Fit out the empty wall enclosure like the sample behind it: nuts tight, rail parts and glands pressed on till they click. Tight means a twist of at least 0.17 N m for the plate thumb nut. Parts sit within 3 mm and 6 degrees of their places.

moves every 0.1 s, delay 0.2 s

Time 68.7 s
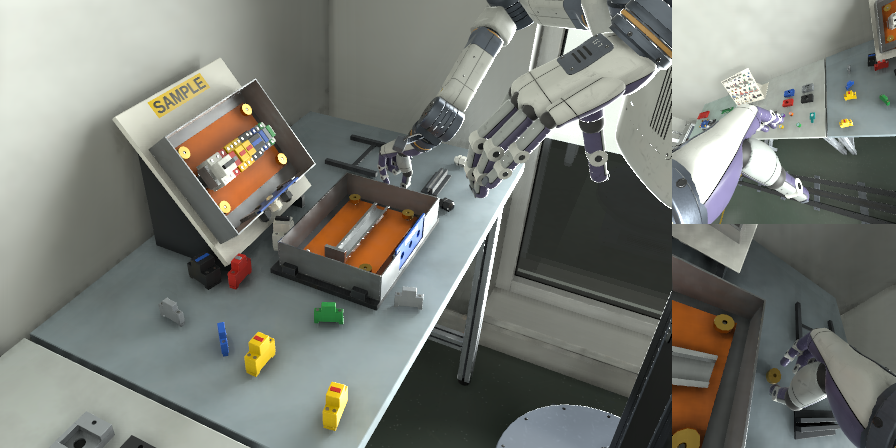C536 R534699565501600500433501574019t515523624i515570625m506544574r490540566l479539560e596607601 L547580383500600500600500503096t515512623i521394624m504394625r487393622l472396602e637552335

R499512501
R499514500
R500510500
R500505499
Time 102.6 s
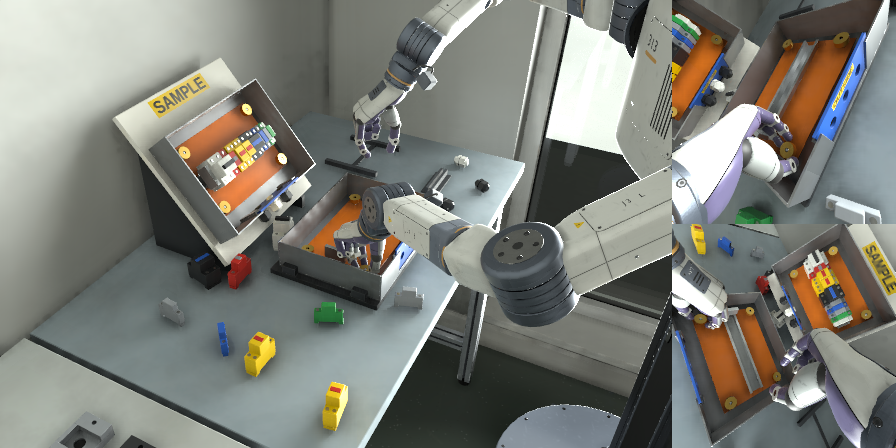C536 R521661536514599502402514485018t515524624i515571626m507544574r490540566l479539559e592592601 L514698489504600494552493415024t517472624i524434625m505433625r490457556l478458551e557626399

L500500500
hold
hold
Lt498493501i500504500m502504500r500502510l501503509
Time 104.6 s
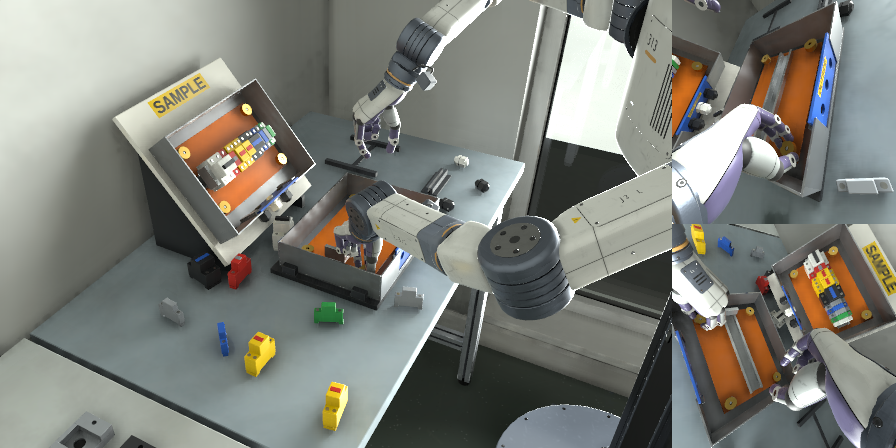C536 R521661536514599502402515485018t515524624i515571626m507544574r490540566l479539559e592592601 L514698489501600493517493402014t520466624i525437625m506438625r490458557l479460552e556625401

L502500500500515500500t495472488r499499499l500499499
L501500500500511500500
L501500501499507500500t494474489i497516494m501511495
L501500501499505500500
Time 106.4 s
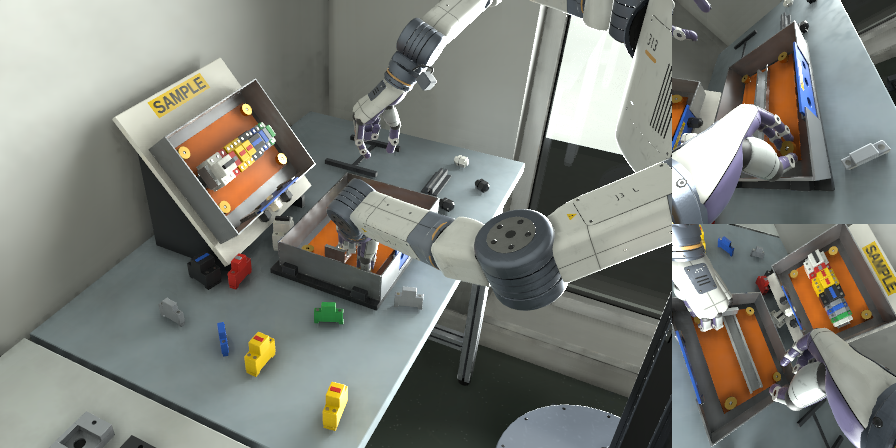C536 R521661536514599502402514485018t515524624i515571626m507544574r490540566l479539559e592592601 L514698489499600494488493401014t517467624i525437625m505439624r489457556l478458551e557627407

Rt501471499i506528499m497540547
Rt501474497i506522497m500554539
Rt500483497i505514497m502548518
Rm502526502
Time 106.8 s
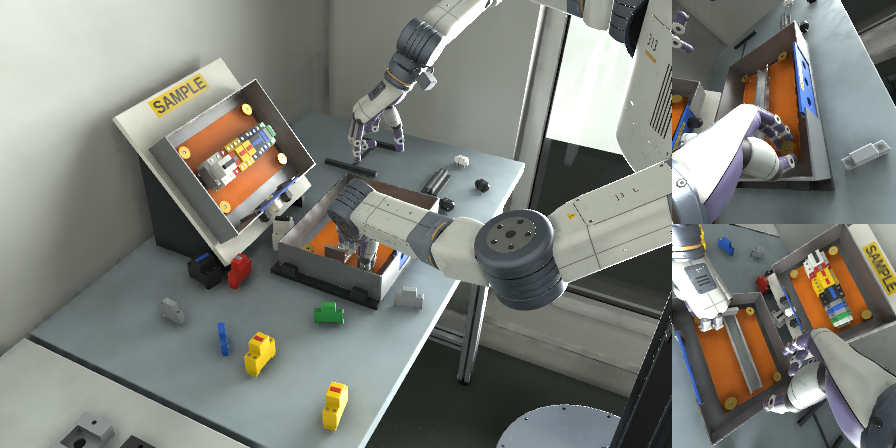C536 R521661536514599502402514485068t515499625i520596627m504567618r490540566l479539559e592592601 L514698489499600494488493401014t517467624i525437625m505439624r489457556l478458551e557627407

Rm501511499
hold
R502508496500498502500 L501500501499498500500t496485495i498509497m501505498
R505526489499495506500 L501500501499491500500t500499500i500501500m500501500e498496494
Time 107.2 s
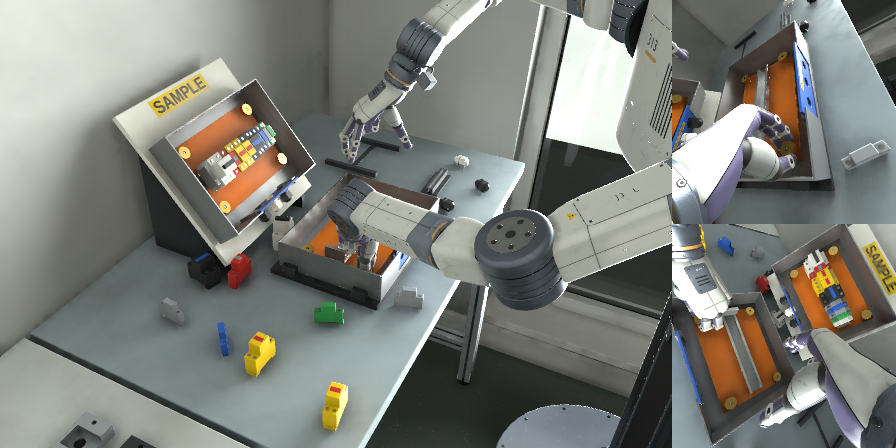C536 R521661536514599502402514485096t515488623i523606624m506605625r490540566l479539559e592592601 L514698489499600494488493401014t516467624i525437625m505439624r489457556l478458551e557627407

R507542483498493509500 L501491501500488500500t500502500i500498500m500498500
R508547481497492510500 L501472501500492500500t500503500i500496500m500496500
R508547481497491510500 L501455501t500503499i500496500m500496499
R508547482497492511500 L500451499t499504500i500498500m500497500r500501502l500501501e491473488
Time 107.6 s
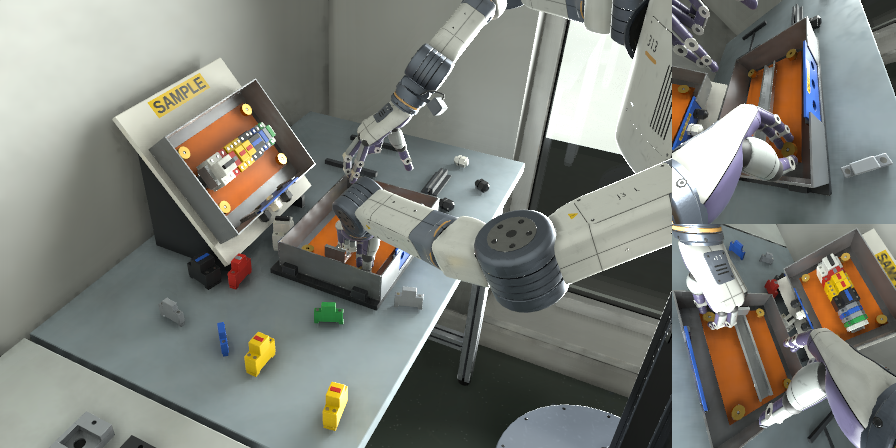C536 R523673531505600502403505478096t515488623i523606624m506606625r490540566l479539559e591596600 L514696489500600493499493400018t516469624i525436625m505437625r489457556l478458551e556625405

R507545485497492510500 L500460499m501498501r500502506l501502505e493477492
R504537491497493508500 L499480500i499500500r500501505l501501504
R502526497498495506500 L500495500500500499500m501499500r500501503l500500504
R501513499 L500500500r500500502l500501504
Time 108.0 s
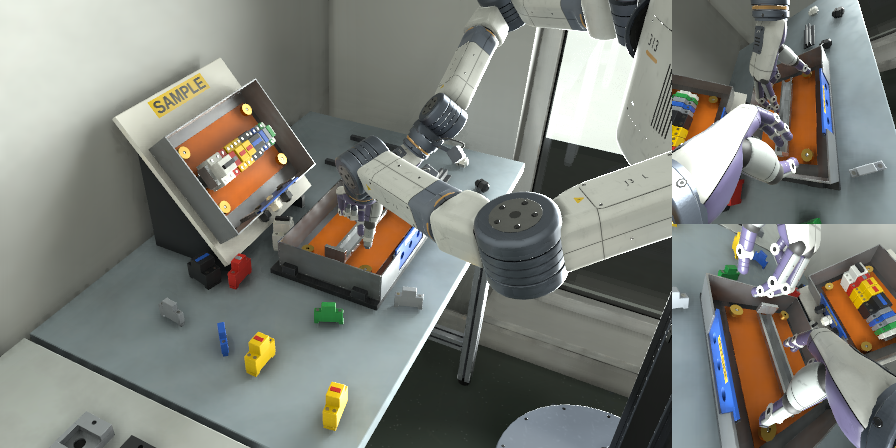C536 R525693524490599497407490465096t515488623i523606624m506606625r490540566l479539559e590609597 L514678489499600493500493400025t516473624i524433625m506433625r490459560l478460554e552615400

Lm500499500r500500502l501501504
Lr500500502
Lr500500502
R499500503 Lr500500502
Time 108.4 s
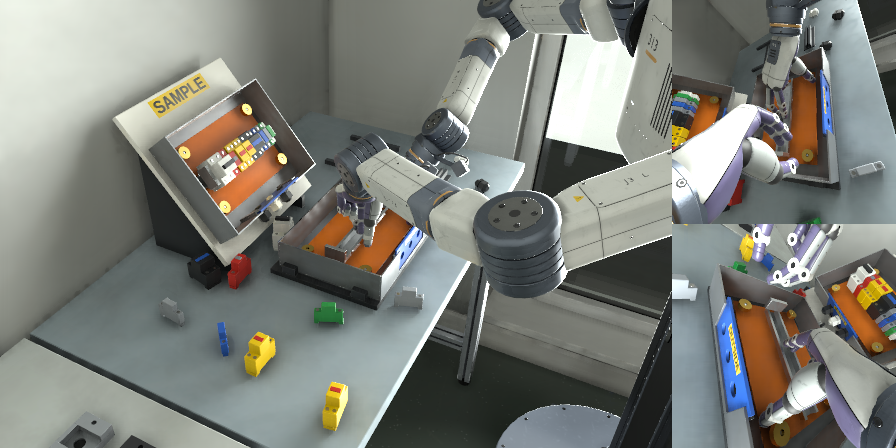C536 R525697523487599496408487463096t515488623i523606624m506606625r490540566l479539559e591612597 L514678489500600493500493400026t516474624i524432625m506433625r490459563l479461559e552615400

R497501508
R494500510 Lr500500501
R491500509 Lr500501501
R489500509
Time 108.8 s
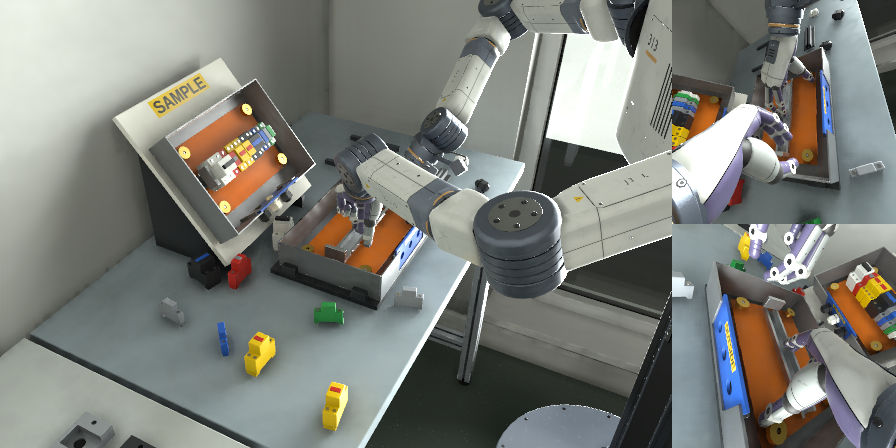C536 R524697525487599496408487464096t519487623i523606624m506606625r490540566l479539559e592611598 L514678489500600493500493400026t516474624i524432625m506432625r490459565l479461559e552615400

R490500511t493501500
R494500514t489501500
R500501515500499500500t488499499
R506501513t492496498
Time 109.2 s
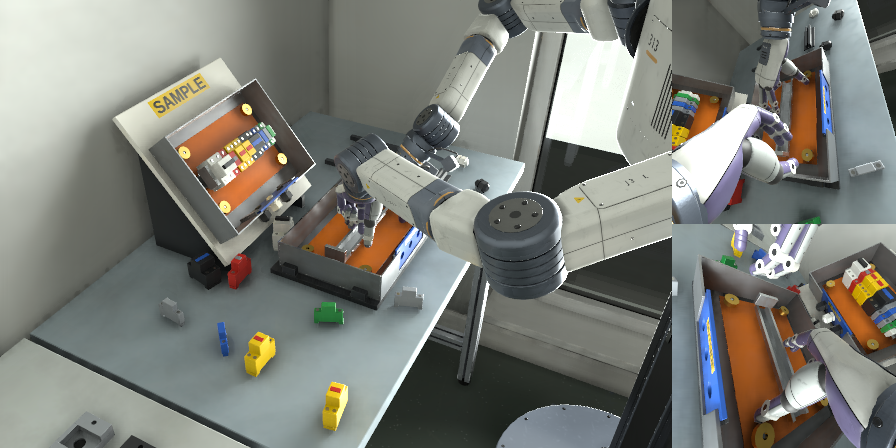C536 R521697529487599496408487464096t517491624i523606624m506606625r490540566l479539559e592610598 L514678489500600493500493400026t516474624i524432625m506432625r490460566l479461559e552615400

R510500509
R511500504t502498500
R511500499t505500500
R510500494e501499501
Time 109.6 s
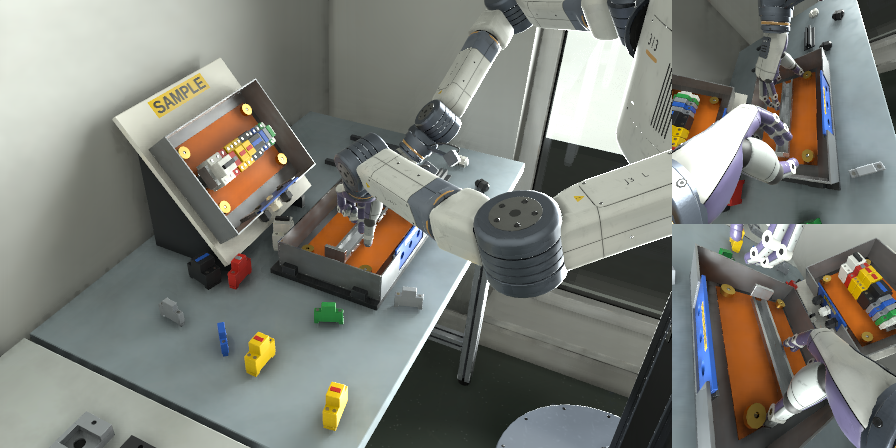C536 R524697533487599496408487464096t510488622i523606624m506606625r490540566l479539559e596609600 L514678489500600493500493400026t516474624i524432625m506432625r490460566l479461559e552615400

R509500490t507500501
R506500487
R501500484t511501501
R495499485t512505503
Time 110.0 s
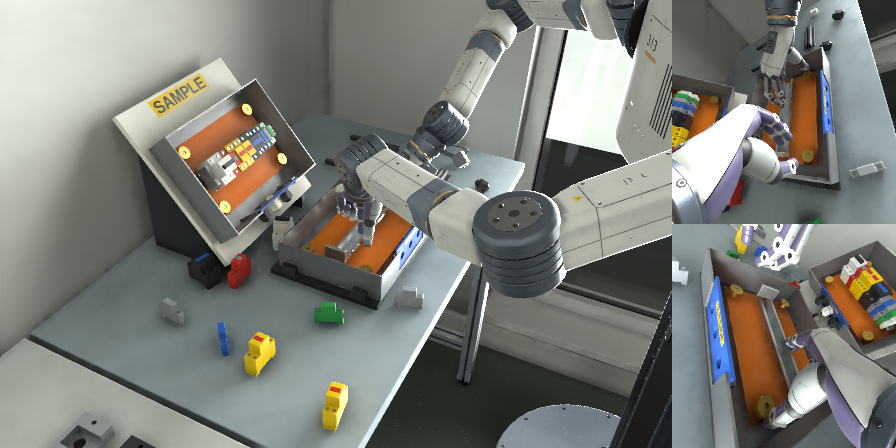C536 R527697531487599496408487463096t508485621i523606624m506606625r490540566l479539559e596608601 L514678490500600493500493400026t516474624i524432625m506432625r490460566l479461559e552615400

R490499488t511509504
R485500494t505510504
R485500500t500509503
R489500505t498505501
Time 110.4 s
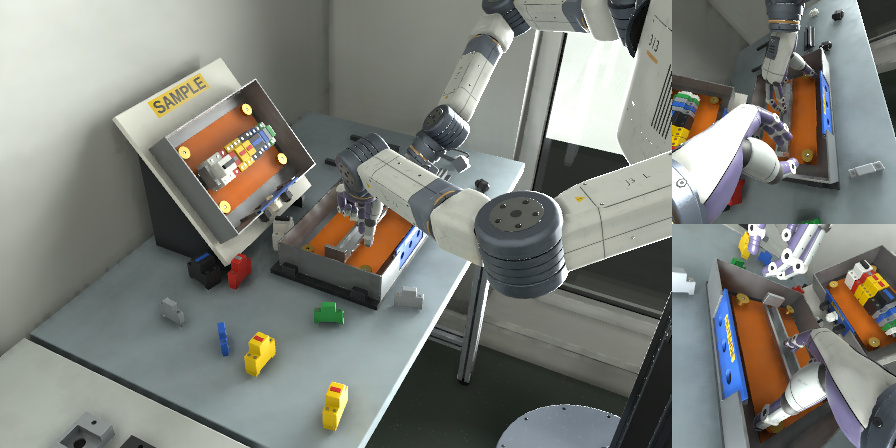C536 R526697526488599495408487463096t522485622i523606624m506606625r490540566l479539559e593610599 L514678489500600493500493400026t516474624i524432625m506432625r490460566l479461559e552615400

R493500509t495500500
R496500511t495497499
R500500512t495495499
R505500512t495494498
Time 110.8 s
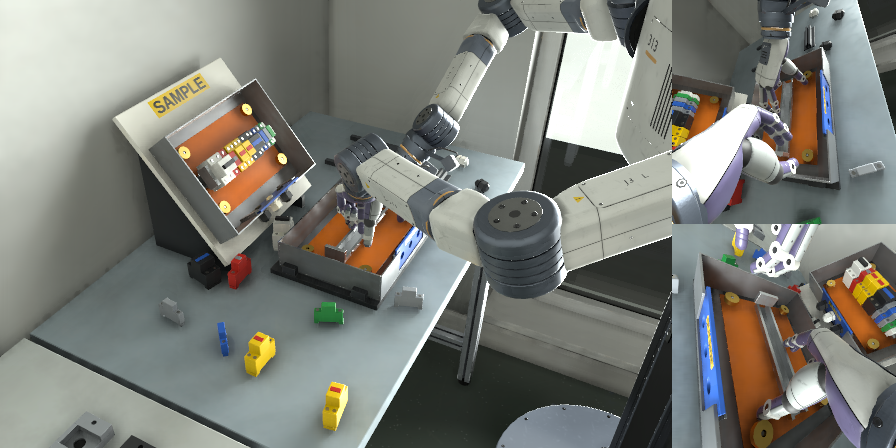C536 R521697529487599495408487463096t519493625i523606624m506606625r490540566l479539559e591610598 L514678489500600493500493400026t516474624i524432625m506432625r490460566l479461559e552615400

R510500509t495492497
R513500505t496490497
R514500500t499491497
R513500495t502492498
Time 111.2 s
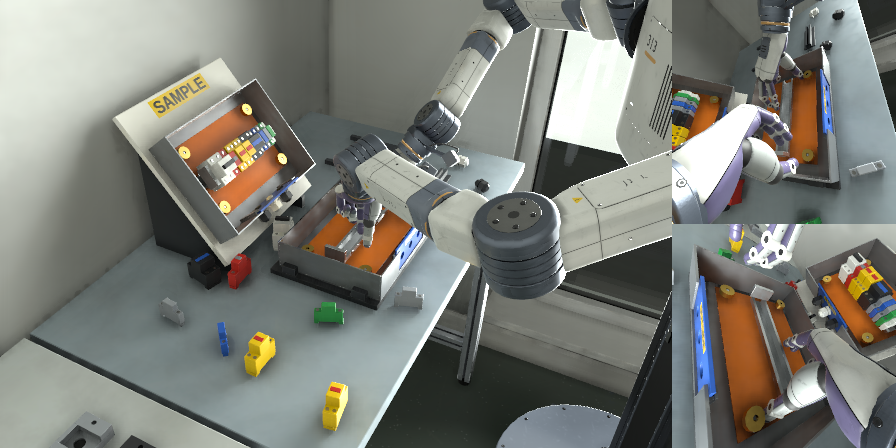C536 R523697533487599496408486464096t512492624i523606624m506606625r490540566l479539559e594609600 L514678489500600493500493400026t516474624i524432625m506432625r490460566l479461559e552615400

R510500490t505494498
R505500487t507496499
R501500485t508500501
R496500486t509504503e489503494
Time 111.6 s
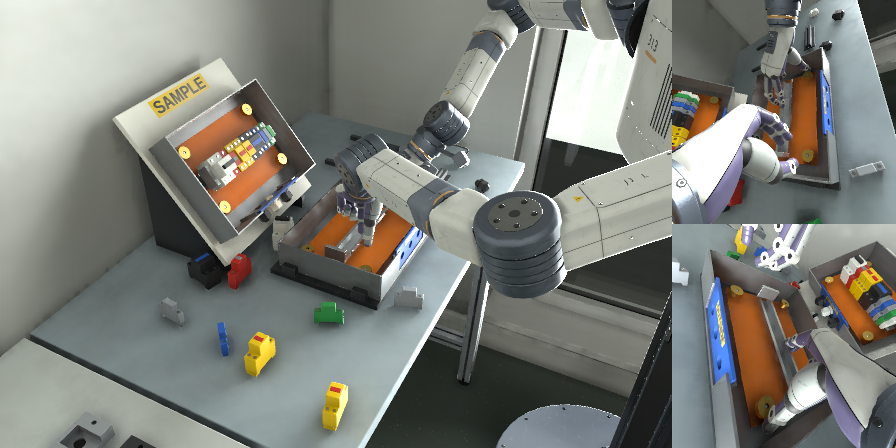C536 R527697530487599496408487463096t509481619i523606624m506606625r490540566l479539559e596609600 L514678489500600493500493400026t516474624i524432625m506432625r490460566l479461559e552615400

R491500488t509508504
R487500494t506511505
R486500499t502513505
R487500505t497512504
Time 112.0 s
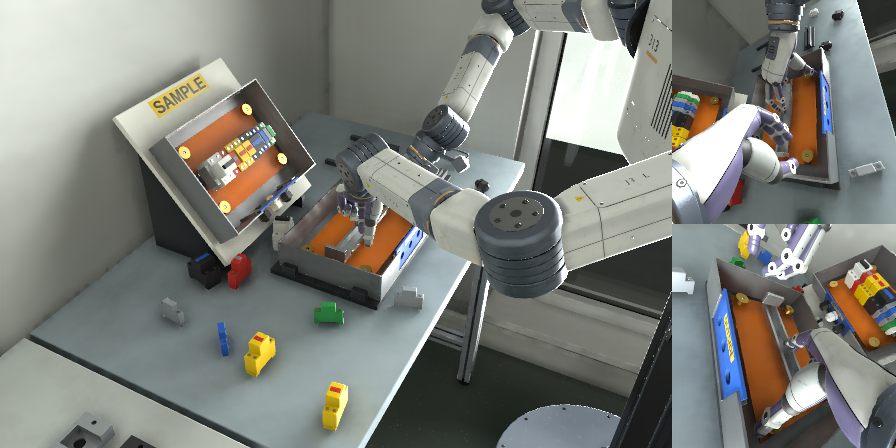C536 R526697526488599495408487463096t520479620i523606624m506606625r490540566l479539559e593610599 L514678489500600493500493400026t516474624i524432625m506432625r490460566l479461559e552615400

R490500510t494508502
R495500513t492505501
R500500512t494499500
R504500511t497495499
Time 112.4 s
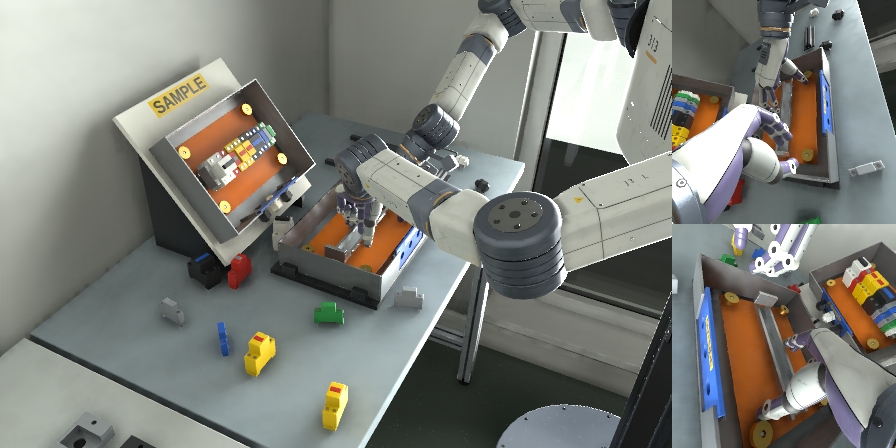C536 R521697529488599496408487464096t519493624i523606624m506606625r490540566l479539559e591610598 L514678489500600493500493400026t516474624i524432625m506432625r490460566l479461559e552615400

R509500509t497492498
R513500505t497490497
R514500500t499490497
R512500496t501490497
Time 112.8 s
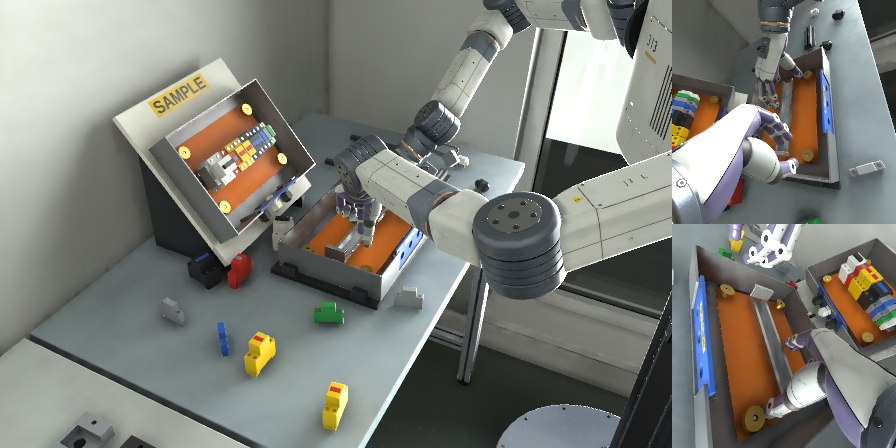C536 R523697533487599496408486464096t513493624i523606624m506606625r490540566l479539559e595608600 L514678489500600493500493400026t516474624i524432625m506432625r490460566l479461559e552615400

R507500496t504491497
Rt506495498
Rt506498500
Rt505501501
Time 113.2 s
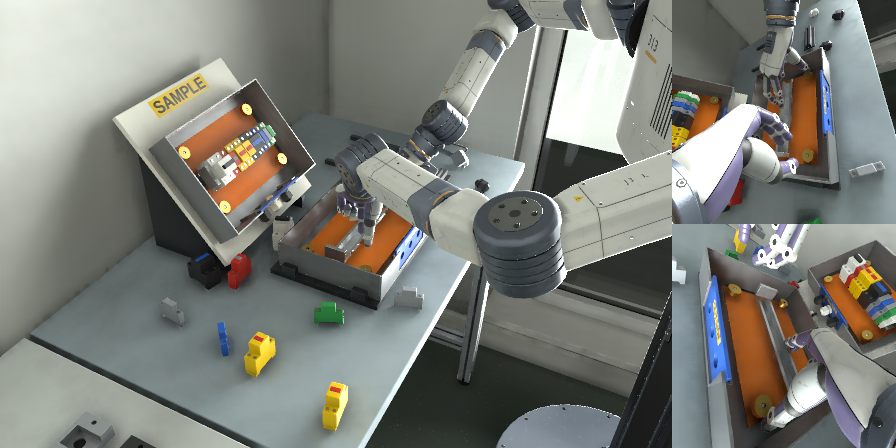C536 R526697532487599495408486463096t512483621i523606624m506606625r490540566l479539559e597609601 L514678489500600493500493400026t516474624i524432625m506432625r490460566l479461559e552615400

Rt506503501
Rt503505502
R501500498t502506502
R502500494t504507503
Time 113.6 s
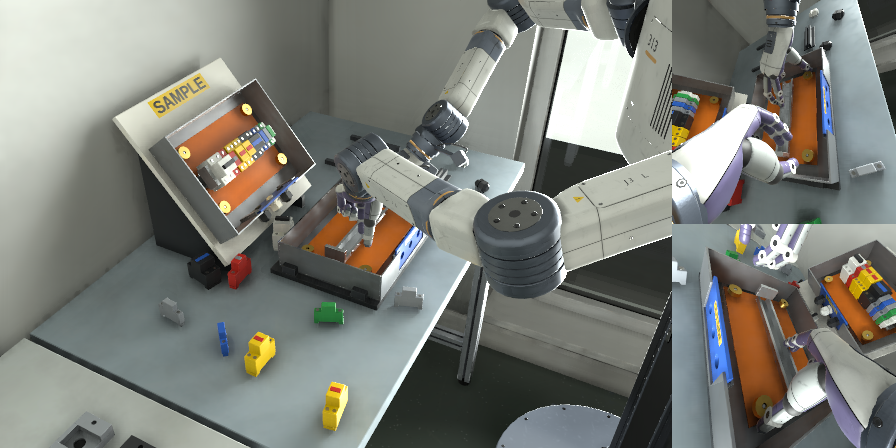C536 R527697532487599496408487463096t516481620i523606624m506606625r490540566l479539559e597609601 L514678489500600493500493400026t516474624i524432625m506432625r490460566l479461559e552615400

R503501490t505507503
R501501487t506508503
R497500486t505510504
R491500488t503511504
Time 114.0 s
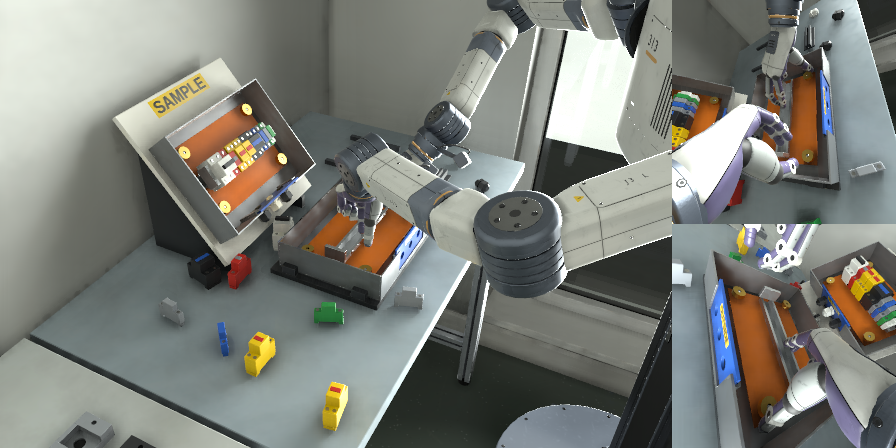C536 R528697530488599496408487463096t515482621i523606624m506606625r490540566l479539559e596610600 L514678489500600493500493400026t516474624i524432625m506432625r490460566l479461559e552615400

R487500492t500512504
R485500499t498510503e490499495
R486500504t496506501
R490500509t495503501
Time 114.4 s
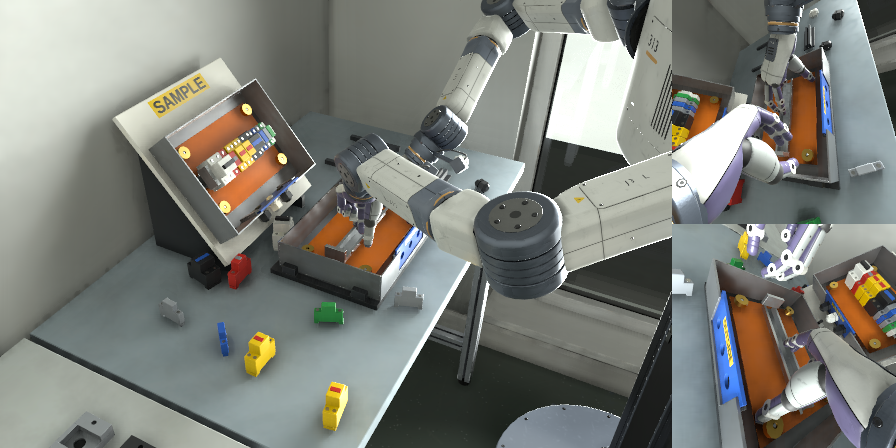C536 R524697526488599495408487463096t521490624i523606624m506606625r490540566l479539559e592611598 L514678489500600493500493400026t516474624i524432625m506432625r490460566l479461559e552615400

R494500510t497496499
R499499512t498494498
R503500511t499495499
R508501510t499494498
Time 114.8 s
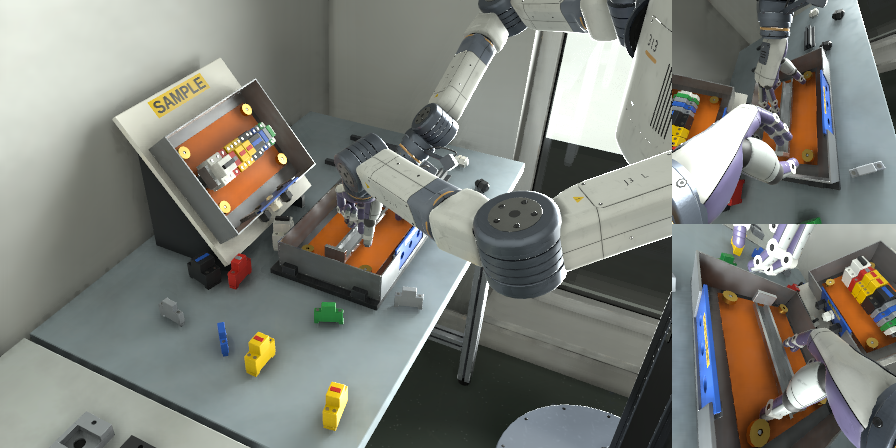C536 R521697529487599495408487463096t516492624i523606624m506606625r490540566l479539559e591610598 L514678489500600493500493400026t516474624i524432625m506432625r490460566l479461559e552615400

R511501507t499492497
R514501502t500490497
R514500496t502490497
R512500491
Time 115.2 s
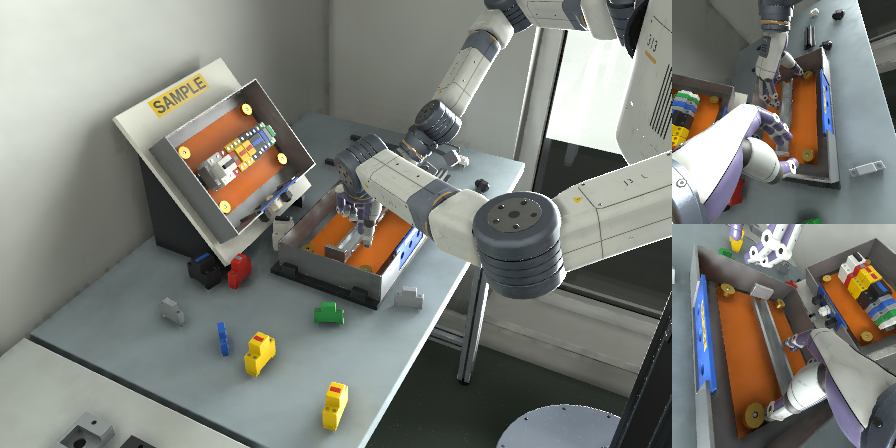C536 R523697533487599496408486463096t513492624i523606624m506606625r490540566l479539559e595608600 L514678489500600493500493400026t516474624i524432625m506432625r490460566l479461559e552615400

R508500488t506495499
R503500486t507499500
R498500486t508502501
R493500488t508505503
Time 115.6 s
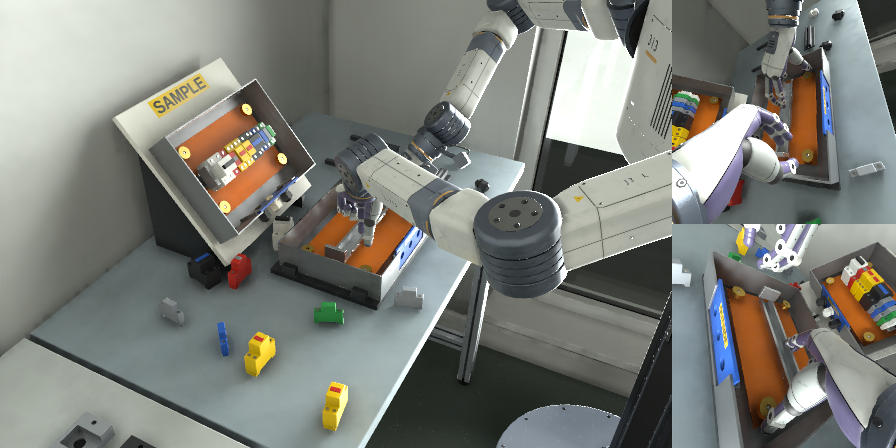C536 R527697530487599496408487463096t511481620i523606624m506606625r490540566l479539559e596609600 L514678489500600493500493400026t516474624i524432625m506432625r490460566l479461559e552615400

R488499491t505507503
R486500497t503509504
R486500502t498511504
R489500508t495510503
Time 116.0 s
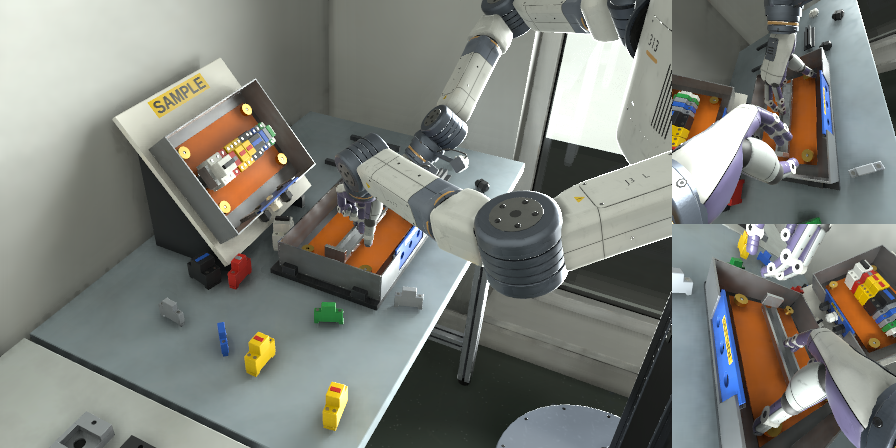C536 R525697526488599495408487463096t522480620i523606624m506606625r490540566l479539559e593611598 L514678489500600493500493400026t516474624i524432625m506432625r490460566l479461559e552615400

R492500512t493507502
R498501514t491504501e503493504
R503501513t494499500
R507500509t495495499
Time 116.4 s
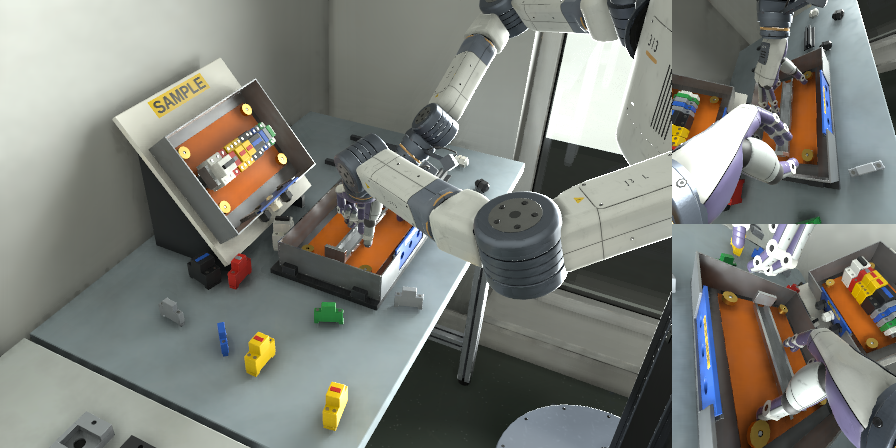C536 R521697529487599496408487464096t519492624i523606624m506606625r490540566l479539559e592610598 L514678489500600493500493400026t516474624i524432625m506432625r490460566l479461559e552615400

R511500506t496493498
R513500501t499494498
R513500496t502492498
R511500492t504492498
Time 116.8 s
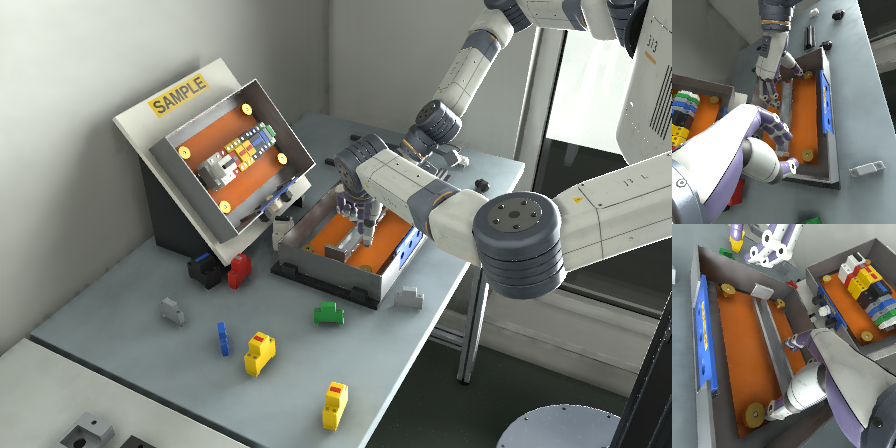C536 R524697533487599496408486463096t511493624i523606624m506606625r490540566l479539559e596608600 L514678489500600493500493400026t516474624i524432625m506432625r490460566l479461559e552615400

R508500488t507493498
R503500485t509496499
R498500484t511500501
R494500486t513504503
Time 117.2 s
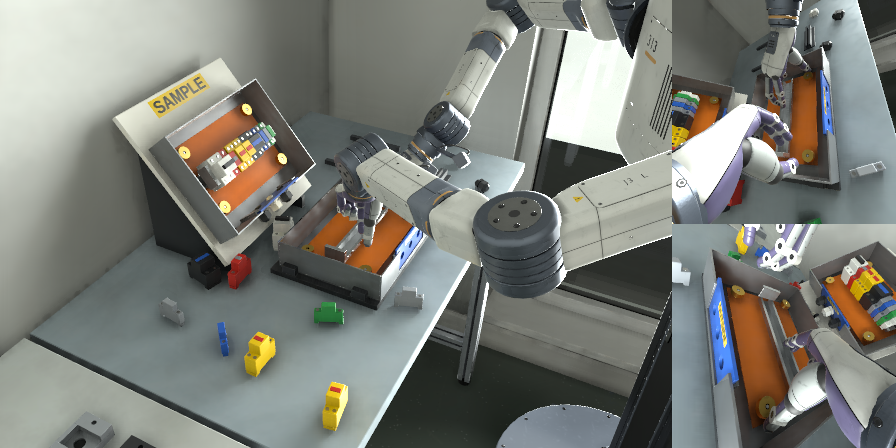C536 R527697530487599496408487463096t507481619i523606624m506606625r490540566l479539559e596609600 L514678489500600493500493400026t516474624i524432625m506432625r490460566l479461559e552615400

R489500491t510509505
R487500498t505511505
R487500503t499510504
R490500508
